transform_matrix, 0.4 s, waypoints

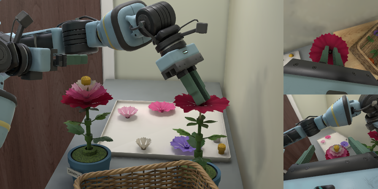R 418 -35 352, 43 88 -21, 90 -42 10, 110. L 742 -45 276, 55 -29 -79, -47 -88 0, 15. Camera 741 -951 619, -14 93 -35, 99 15 0
right matrix: -0.001 0.903 0.429 0.418 0.233 -0.417 0.878 -0.035 0.972 0.101 -0.210 0.352; gripper: 0.110
left matrix: 0.694 -0.466 0.548 0.742 -0.367 -0.885 -0.288 -0.045 0.619 -0.001 -0.785 0.276; gripper: 0.015

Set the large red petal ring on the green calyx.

right matrix: -0.001 0.903 0.429 0.418 0.234 -0.417 0.878 -0.035 0.972 0.101 -0.211 0.351
left matrix: 0.695 -0.467 0.547 0.742 -0.366 -0.884 -0.289 -0.045 0.619 0.001 -0.785 0.245; gripper: 0.030
